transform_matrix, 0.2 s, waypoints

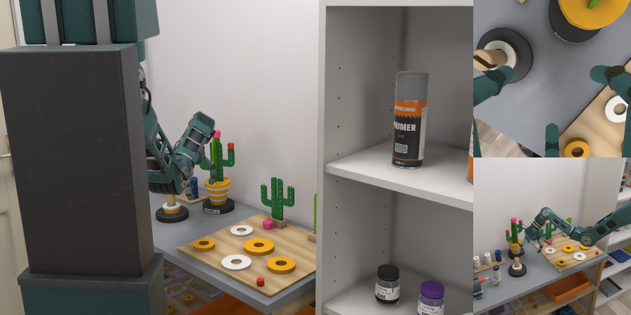R 631 -21 128, 23 -4 -97, -50 -86 -8, 97, tips 0 -57 152, 49 28 153, -49 28 152. Base. Camera -955 -389 724, 94 14 -30, 13 -99 -3
matrix: 0.836 -0.500 0.225 0.631 -0.506 -0.862 -0.035 -0.021 0.212 -0.084 -0.974 0.128; gripper: 0.097; thumb: 0.000 -0.057 0.152; index: 0.049 0.028 0.153; middle: -0.049 0.028 0.152
base: 0.000 0.000 0.000

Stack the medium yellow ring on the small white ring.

matrix: 0.877 -0.378 0.298 0.599 -0.376 -0.924 -0.067 -0.045 0.300 -0.053 -0.952 0.117; index: 0.050 0.029 0.152
